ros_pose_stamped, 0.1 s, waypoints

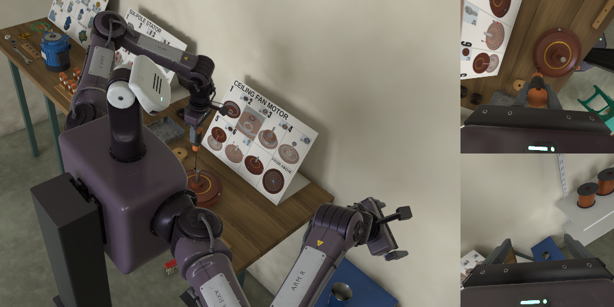R 464 -462 426, 81 -9 -57, -34 -88 -33, 110. L 465 264 207, -2 4 -100, -91 -41 0, 31. Base. Camera -334 -700 1266, 53 52 -67, 75 -65 9
right_pose: {position: {x: 0.4641, y: -0.4616, z: 0.4259}, orientation: {x: -0.855, y: 0.234, z: -0.456, w: 0.070}}
right_gripper: {position: 0.1100}
left_pose: {position: {x: 0.4646, y: 0.2638, z: 0.2070}, orientation: {x: -0.838, y: 0.545, z: 0.019, w: 0.012}}
left_gripper: {position: 0.0315}
base: {forward: 0.0000, left: 0.0000, turn_left: 0.000}

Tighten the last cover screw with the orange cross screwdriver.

right_pose: {position: {x: 0.4643, y: -0.4614, z: 0.4261}, orientation: {x: -0.855, y: 0.234, z: -0.457, w: 0.070}}
left_pose: {position: {x: 0.4659, y: 0.2638, z: 0.2047}, orientation: {x: -0.704, y: 0.710, z: 0.015, w: 0.011}}
left_gripper: {position: 0.0219}
base: {forward: 0.0000, left: -0.0006, turn_left: 0.000}
